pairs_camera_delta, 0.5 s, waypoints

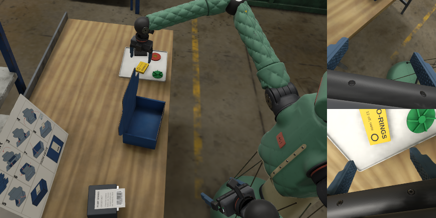R -127 -284 1584, -12 64 76, 93 33 -14, 95. L 188 271 968, -38 -10 92, 88 -35 33, 110. Base. Camera 2019, 10 -64 -76

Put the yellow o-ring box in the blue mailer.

R: position x=+3 y=+21 z=+89 rotation rx=+0.1 ry=+1.0 rz=-0.2 grip=-26 | L: position x=+1 y=-2 z=+1 rotation rx=-0.1 ry=-0.1 rz=+0.1 | base forward=+0 left=+0 turn_left=+0.0
